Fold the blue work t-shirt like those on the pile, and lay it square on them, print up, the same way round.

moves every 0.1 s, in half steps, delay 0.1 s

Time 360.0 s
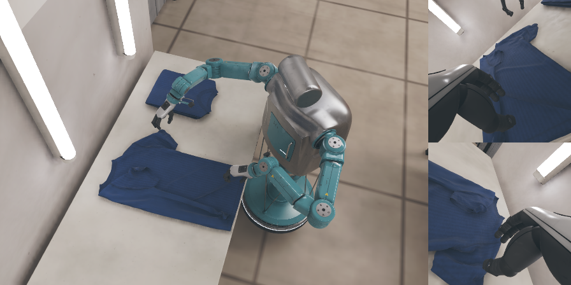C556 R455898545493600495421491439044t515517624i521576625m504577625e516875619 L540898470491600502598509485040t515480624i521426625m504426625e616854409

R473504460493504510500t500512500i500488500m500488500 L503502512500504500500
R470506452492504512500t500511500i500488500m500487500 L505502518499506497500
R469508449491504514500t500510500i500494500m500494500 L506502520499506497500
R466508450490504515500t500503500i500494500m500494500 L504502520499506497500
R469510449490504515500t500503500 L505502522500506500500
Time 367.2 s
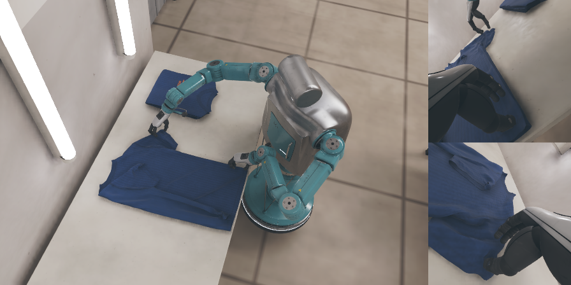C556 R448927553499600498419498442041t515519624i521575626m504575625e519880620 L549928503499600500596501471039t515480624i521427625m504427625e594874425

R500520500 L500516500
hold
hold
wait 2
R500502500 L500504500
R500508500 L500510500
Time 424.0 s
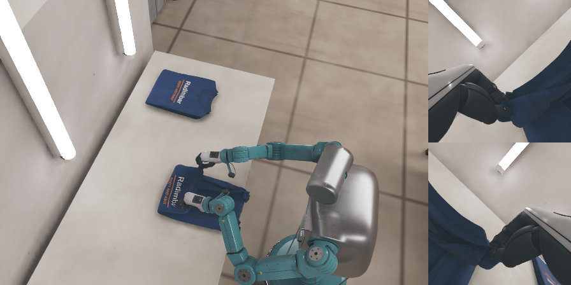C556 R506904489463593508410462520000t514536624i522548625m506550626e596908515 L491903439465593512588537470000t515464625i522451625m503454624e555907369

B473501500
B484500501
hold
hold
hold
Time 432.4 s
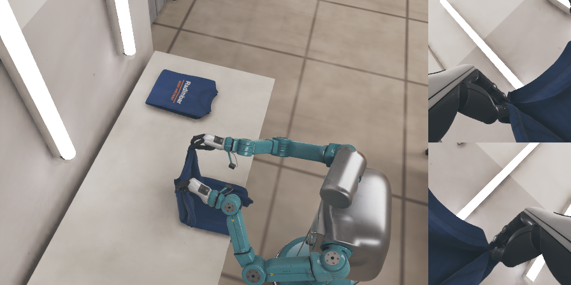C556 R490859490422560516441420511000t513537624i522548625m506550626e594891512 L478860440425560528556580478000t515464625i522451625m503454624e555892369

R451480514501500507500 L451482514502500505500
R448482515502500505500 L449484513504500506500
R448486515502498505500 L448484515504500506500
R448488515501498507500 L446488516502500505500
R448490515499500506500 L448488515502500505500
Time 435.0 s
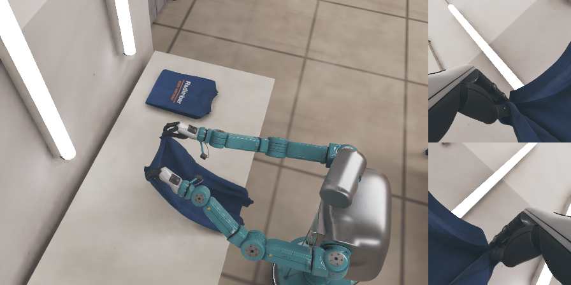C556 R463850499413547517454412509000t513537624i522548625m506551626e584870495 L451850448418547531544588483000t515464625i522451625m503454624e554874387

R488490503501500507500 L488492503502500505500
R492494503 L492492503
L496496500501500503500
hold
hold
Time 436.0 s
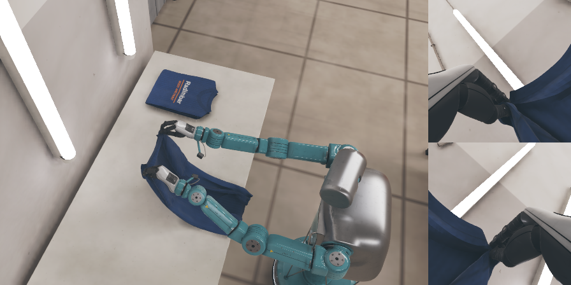C556 R460848499412544517457410508000t513537624i522548625m506551626e584866492 L448848448416544532541590484000t515464625i522451625m503454624e555872390

hold
hold
hold
hold
hold
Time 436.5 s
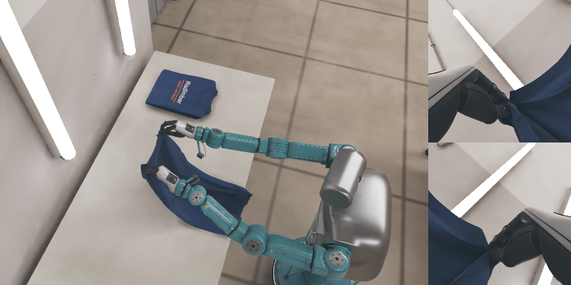C556 R460848499412544517457410508000t513537624i522548625m506551626e584866492 L448848448416544532541590484000t515464625i522451625m503454624e555872390

hold
hold
hold
hold
hold
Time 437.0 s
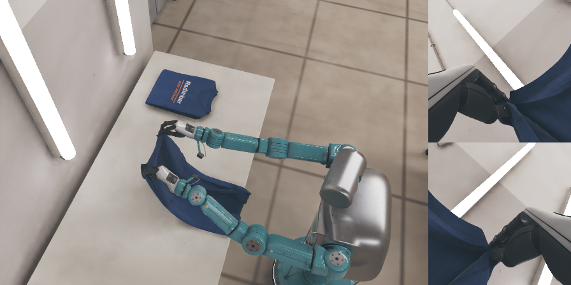C556 R460848499412544517457410508000t513537624i522548625m506551626e584866492 L448848448416544532541590484000t515464625i522451625m503454624e555872390

hold
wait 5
R512498497e504524529 L512500494499500497500
R529500492499500497500 L525500490500500496500
R544508483499500493500 L537504487498500495500
R554508480498500490500 L545508484497500492500e492538447
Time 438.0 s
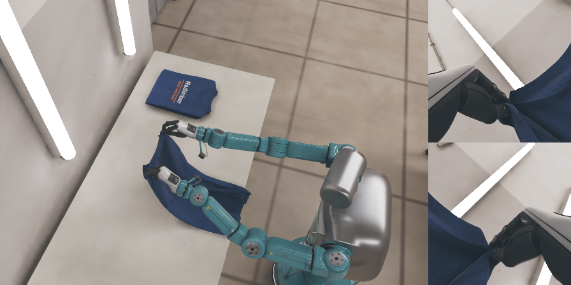C556 R464848498412545517456411509000t513537624i522548625m506551626e586874500 L452848447417546532543589484000t515464625i522451625m503454624e554877384

R560510478498500490500 L551510482497500492500
R558512477500500491500 L551512482497500492500
R556512480499500493500 L551514482497500492500
R555512482497498492500 L549516481495500491500
R553514483497500492500 L548516483495500491500
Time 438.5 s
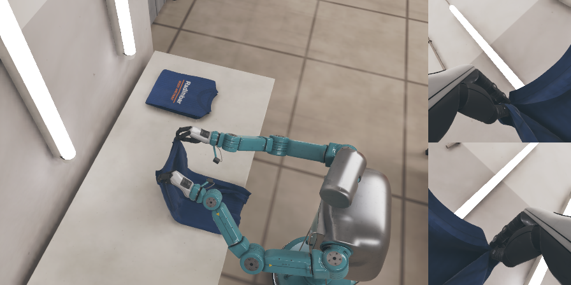C556 R480852493416552517449415510000t513537624i522548625m506550626e591886509 L465852442420553530549585482000t515464625i522451625m503454624e553886373

R551516482500500491500 L547518485497500492500
R548520483499500493500 L545520486499500493500
R547522485498500495500e518522518 L545522486498500495500
R546526487498500495500 L545526486498500495500
R546532487 L545530486
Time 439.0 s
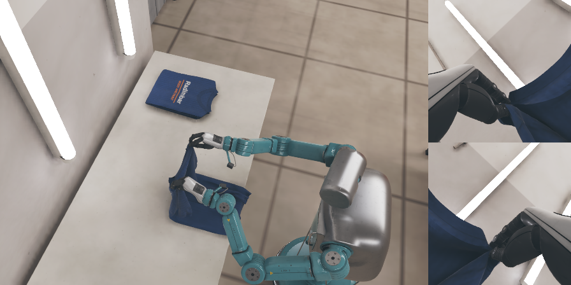C556 R494858488420558516443418511000t513537624i522548625m506550626e595893514 L478858438424558529554582480000t515464625i522451625m503454624e556894366

R544538488500500496500 L542538487497500496500
R541540489 L541540489497500496500e513530473
R542542487500500496500 L541542489e514530471
R542544487 L543546490500500496500
R541546489499500497500 L541548489498500495500
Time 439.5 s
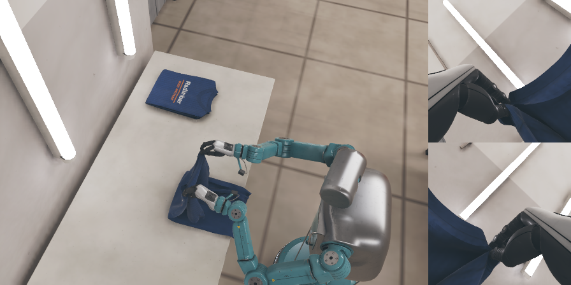C556 R506868485422561515441420511000t513537624i522548625m506550626e602903516 L490869435425560528556580479000t515464625i522451625m503454624e560903359

R541548489497500496500 L541548489
R539548488500500496500e530530508 L541548489497500496500
R539548488500500496500e529526509 L541548489
R541546489500500496500 L541546489500500496500
R541546489 L542546487
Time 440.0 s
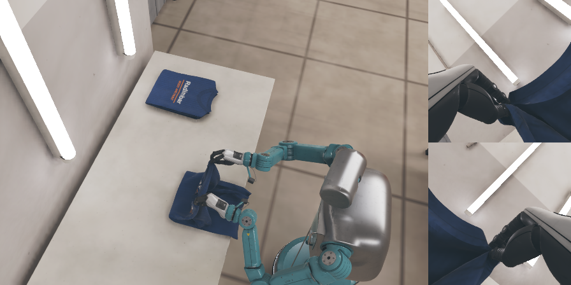C556 R517881481424563515438422512000t513537624i522548625m506550626e610911518 L501882432427563528559578478000t515464625i522451625m503454624e567912353

R539544488499500497500 L542542487499500497500
R542544487 L541542489
R542542487 L541544489
R541542489 L541544489e533524474
R541544489 L542544487
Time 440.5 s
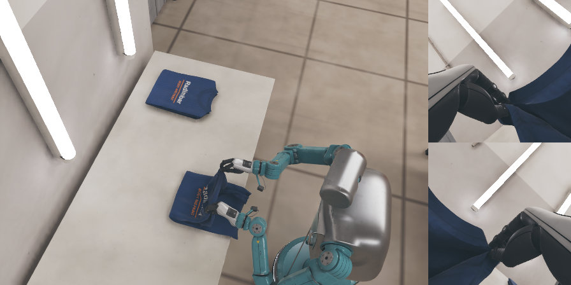C556 R528893478425564514437423512000t513537624i522548625m506550626e620920519 L513893429428564528560577477000t515464625i522451625m503454624e576920347

R542544487e539524503 L542542487
R542544487e539522503 L541544489
R541544489e541522502 L541544489
R541544489e543522499 L541544489
R541544489e545520499 L541544489
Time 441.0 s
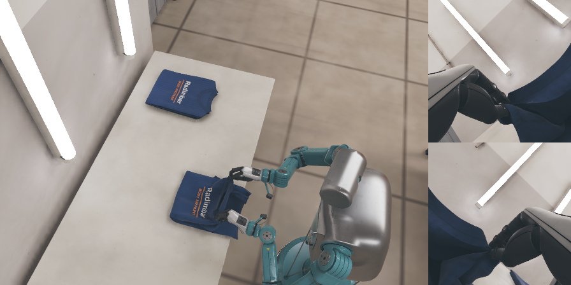C556 R539905475425564514437423512000t513537624i522548625m506550626e631926519 L524905425428564527560577477000t515464625i522451625m503454624e586926341

R539544488e545518499 L541544489
R539544488e546516498 L539544488499500502500
R539544488501500503500e549516499 L539544488501500503500
R538544490502500505500e549514499 L539544488501500503500
R533538491e540510499 L533538491501500503500
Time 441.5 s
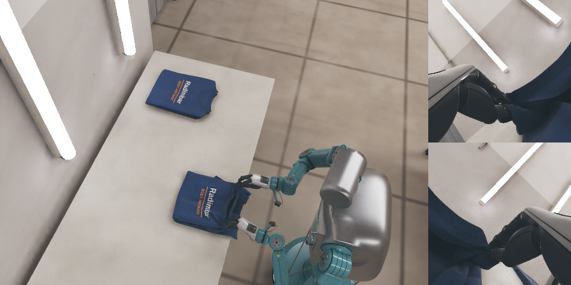C556 R550917472424563515438422512000t513537624i522548625m506550626e644931519 L535917422428563528559578478000t515464625i522451625m503454624e599930334

R526530492501500503500e530506499 L525528494501500503500
R513516495 L512516497
hold
hold
hold
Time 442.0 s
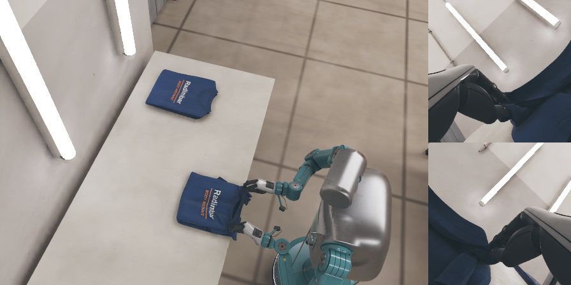C556 R555922471422561515440421511000t513537624i522548625m506550626e648932519 L539922421427562528558579478000t515464625i522451625m503454624e603930332

hold
hold
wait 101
R503504499502500505500 L504504497504500506500
R505508498501500512500 L506508496506500512500
R508512497502500519500 L508512497507500519500
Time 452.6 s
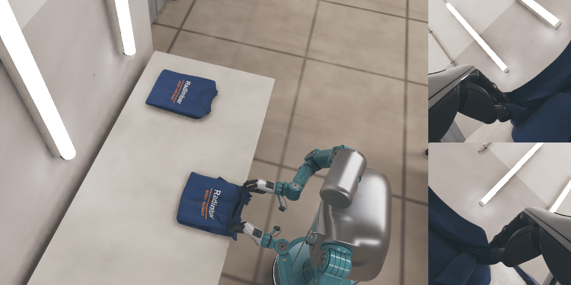C556 R555922471421559515442419511000t513537624i522548625m506550626e649932519 L539922421425559529555581479000t515464625i522450625m503454624e605931331

R509514495505498522500 L509514495507500521500
R509516495504498524500 L511516496509502522500
R509516495504500524500 L511516496509502522500
R510516494504498524500 L511516496508500524500
R509516495505498522500 L511516496509500522500
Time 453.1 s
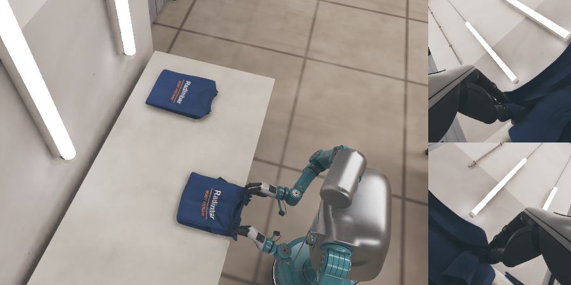C556 R557925469410541517460409508000t513537624i522548625m506551626e655933518 L542926420415541533538591485000t515464625i522450625m503454624e612932330

R508514497504500520500 L508512497508500520500
R506510496504500515500 L507510499506502514500
L503504499503502508500
R500502500 L501502498
hold
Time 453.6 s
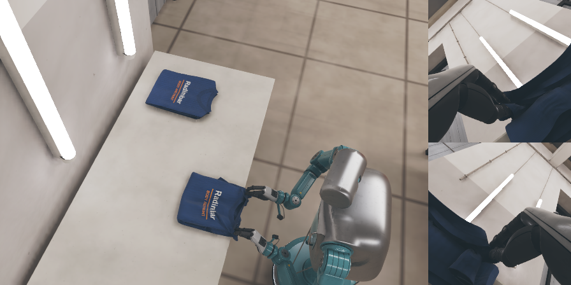C556 R558927469406528517472404505000t513537624i522549625m506551626e655933518 L543927420411527536525596490000t515463625i522450625m503454624e613932330

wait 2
Lt505461480
R500500500499500502500t506533484i496478488m499488493 Lt504466484i496523488m502508495
Rt504516494i499497498m499500497 Lt502483493i498507496m501496499
Rt502497500i499512500m499512500 Lt501503499i499488501m501486501
Rt502491500i500517501m497513499 Lt500509500i499484500m501482501
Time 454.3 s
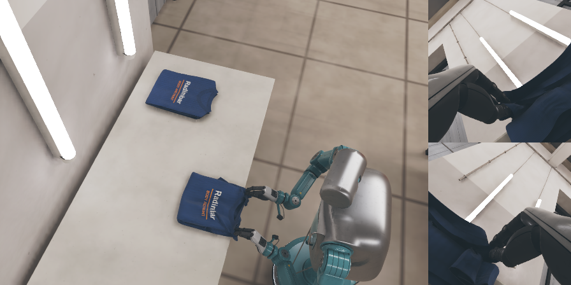C556 R558927469405527517473404505000t513539623i522552626m506555625e655933518 L543928420411528536526596490000t514462624i521447626m503449624e613932330

Rt502487501i499518500m497514500 Lt501512501i500484499m501482501
Rt501491501i500510500m498507500 Li500490499m501490500
Ri500502499m499502500 Lt500503500i500497500m500497500
Rt500499500 Li500501500
Rt500501500
Ri500499500 Li500501500
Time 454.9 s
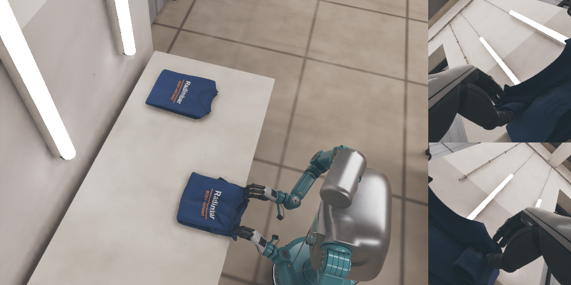C556 R558927469405528517473404505023t515528624i521566625m504566625e655933518 L543928420411528536526596490024t515473624i521434625m504434625e613932330

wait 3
R508500497 L507500499
R516500494 L515500496501500503500
R525500494 L523500493
R529502492501498503500 L529502492
R531502491 L531502491501498503500
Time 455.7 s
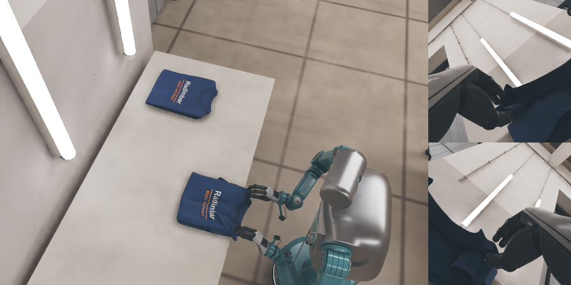C556 R561927468405528517473404505023t515528624i521566625m504566625e657933518 L546928419411526536525596490024t515473624i521434625m504434625e614931329

R531502491501500503500e512498503 L531502491
R531502491 L530500492501500503500
R529502492501500503500 L530502492
R526502492 L526502492
R520500496 L519500493
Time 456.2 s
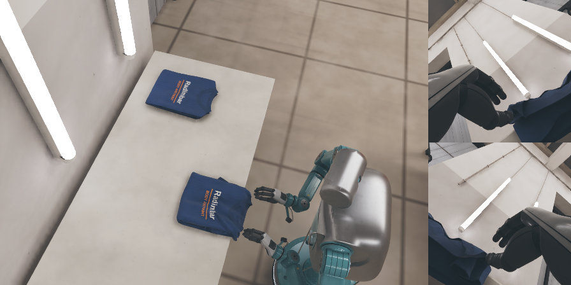C556 R570928465405525516475403504023t515528624i521566625m504566625e662933518 L555928416410525536523597491024t515473624i521434625m504434625e619930325

R510500498 L510500498
R503500499
hold
L500500500
hold
Rt500498500i500502500m500501500 Lt500502500i500498500m500498500
Rt500493500i500507500m500507500 L500500500501500503500t500507500i500493500m500493500
R500502500t500487500i500513500m500512500 L500502500t500513500i500487500m500487500
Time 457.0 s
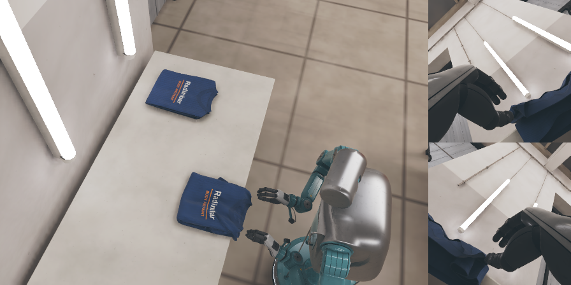C556 R572928465405525516475403504025t515527624i521567625m504567625e663933518 L557928416410524536523597491026t515474624i521433625m504433625e620930325

R501504498501500503500t500484500i500516500m500516500 L500504500t500516500i500484500m500484500
R501506498t500482500i500517500m500518500 L500506500t500518500i500483500m500483500
R500506500t500482500i500518500m500518500 L500506500t500518500i500482500m500482500
R500506500t500481500i500517500m501518500 L500506500t500518500i500483500m500482500
R500504500t500483499i499513500m501516500 L500504500t500516499i500487500m500484500
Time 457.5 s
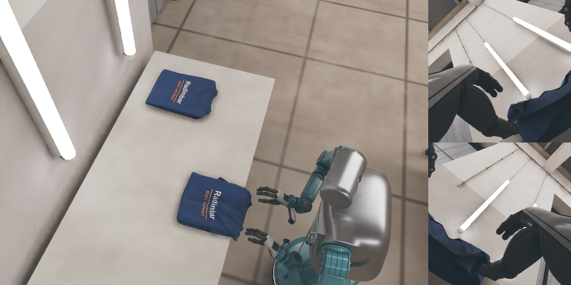C556 R572929465404524516477403504074t515502625i522592625m504592625e663933518 L557929416410523536522597491075t515498625i521407626m504408625e620930325

R500504500499500502500 L500504500501500503500
R502506501i500505499m500505500 L500506500i500496499
R500506500 L500506500
R500506500502500501500 L501504498
R501504498 L501504498
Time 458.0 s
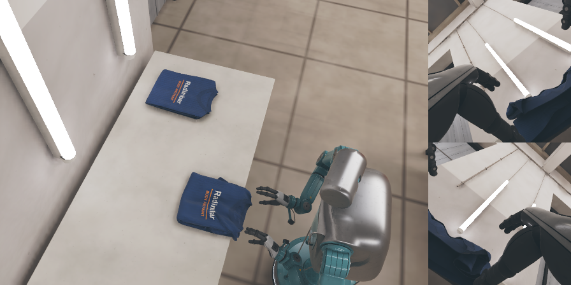C556 R572930465404523516478403504096t515489623i521604624m504605626e663933518 L557930416409522536520598492096t515511623i521396625m504395625e620931326

R501506498499500502500 L500506500502500501500
R500506500499500502500 L502506501
R500506500 L500506500
R500504500 L500506500499500502500
R500504500 L500504500
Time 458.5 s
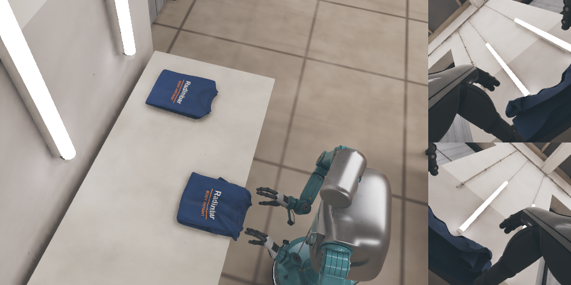C556 R573932464404521516479402504096t515489623i521605624m504605626e662933517 L558932416409521536520598492096t515511623i521396625m504395625e620931326

R500506500501500503500 L502504501
L502506501502500501500
R500504500
hold
hold
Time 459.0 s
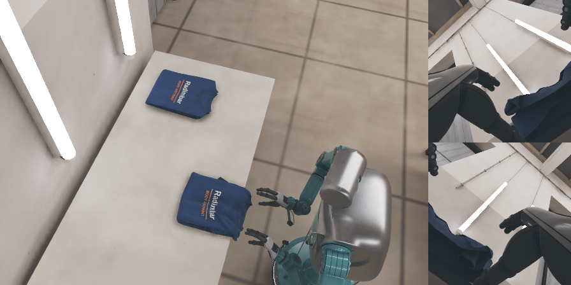C556 R573933464403520516480402503096t515489623i521605624m504605626e662934517 L558933416409520536519598493096t515511623i521396625m504395625e620931327

hold
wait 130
R495504502501500507500 L495506502502500505500
R490508502503500512500 L491510505503500512500
R485512504503500517500 L488512507506500516500
R482514505504500520500 L485512508508500520500
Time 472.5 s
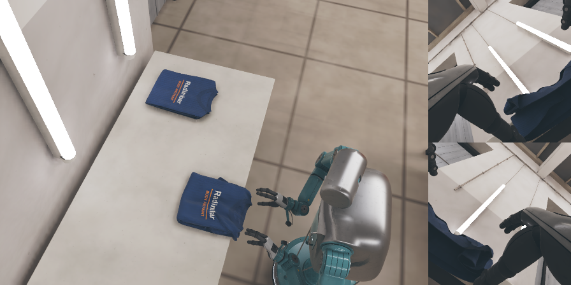C556 R571934465402514517486401502096t515489623i521605624m504605626e659934516 L556934416408514537513599494096t515511623i521396625m504395625e618932329

R480514504503500521500 L485514508508502520500
R479514503503500521500 L485514508507502519500
R481512502503500517500 L486512506507500517500
R486510502503502512500 L488510506506500514500
R493506501501502507500 L494506504
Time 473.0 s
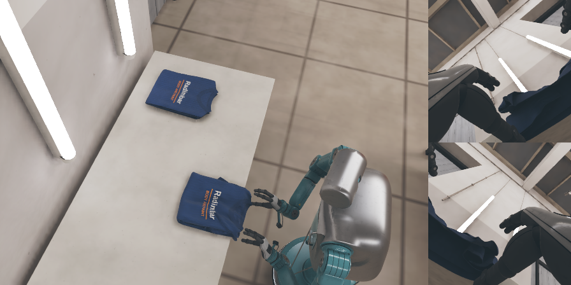C556 R566937466402495517504400499096t515489623i521605624m504605626e652936511 L553937418407495537495600502096t515511623i521396625m504395625e613935337

hold
hold
hold
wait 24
R495500502 L495500502
R489500504 L488500503
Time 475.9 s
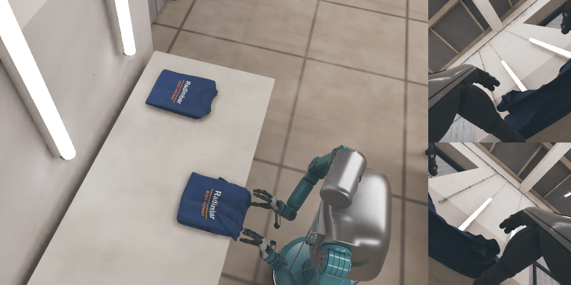C556 R565937466402494518506400499096t515489623i521605624m504605626e652936511 L552937419408493538494600502096t515511623i521396625m504395625e612936338

R481500507 L482500505500498500500
R479500507 L479502507
R477502507500498500500 L476502508
R477502507 L477500507
R477500507 L479500507
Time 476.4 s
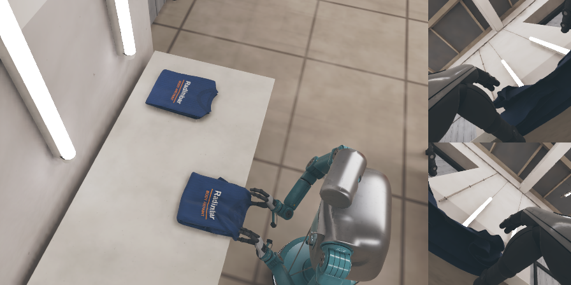C556 R560937467402493517507400499096t515489623i521605624m504605626e648936510 L547937420407493537494600502096t515511623i521396625m504395625e609936341

R477500507 L479500507
R476500508 L474502508
R474500508 L472500507
R471500508 L471500508
R471500508 L471500508
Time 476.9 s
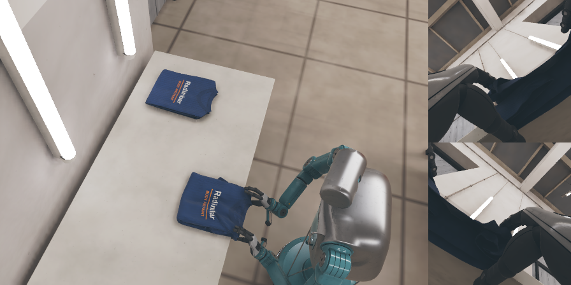C556 R553937469402493517507400499096t515489623i521605624m504605626e644935510 L540937422407493537494600502096t515511623i521396625m504395625e606936344

R474500508 L474498508
R478498505 L480498506
R488496503 L488496503
R495492502 L496494500
R504486500 L504486497
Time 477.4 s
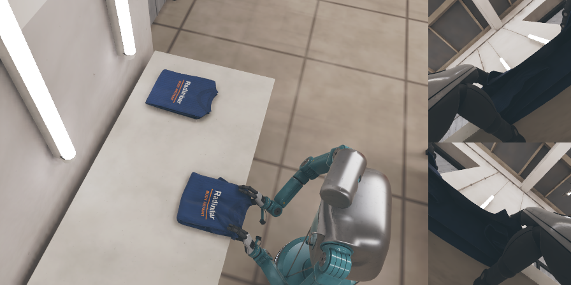C556 R548937471402493517506400499096t515489623i521605624m504605626e641935509 L535937424407493537494600502096t515511623i521396625m504395625e603936346

R511480496 L511480496
R516482494 L515480496
R518484495 L518484495
R520484496 L518486495
R520484496 L520484496
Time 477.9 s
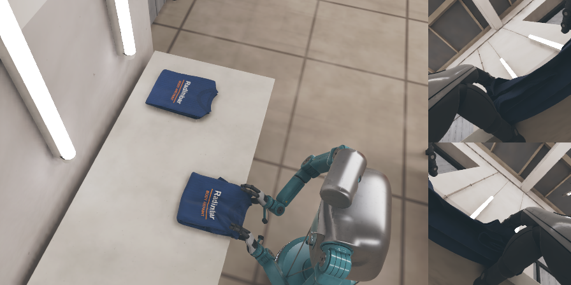C556 R551933470402494517506400499096t515489623i521605624m504605626e643935511 L537933423407493537494600502096t515511623i521396625m504395625e605935342

R518484495 L518482495
R513482495 L515482496
R511478496501500503500t500503501 L511478496
R508476497t500506502 L508476497t501495502
R505478498t500510503 L503478499t501493502
